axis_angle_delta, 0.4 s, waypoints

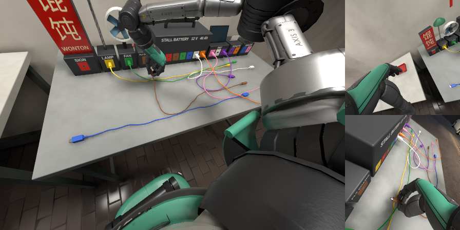R 564 -258 51, 16 19 -97, -36 -90 -23, 6, tips 14 35 125, 24 56 125, 6 56 125, -10 43 56, -22 42 51. L 410 259 439, 0 0 -100, -100 0 0, 96, tips 15 12 123, 21 -106 124, 4 -106 125, -13 -107 122, -28 -104 102. Base. Head -34 46. Camera 154 -46 387, 41 -39 -82, -55 -82 12

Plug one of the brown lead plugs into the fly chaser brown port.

right position: 4.7 -1.0 0.2; rotation: -0.40 -0.57 0.72 0.7; gripper: 0.0; thumb: 0.3 1.8 -0.6; index: -0.3 -0.9 -0.3; middle: -0.1 -0.8 -0.4; ring: 0.0 0.0 0.0; little: 0.0 0.0 0.0
left position: 0.0 0.0 0.0
base: 0.0 0.0 0.0
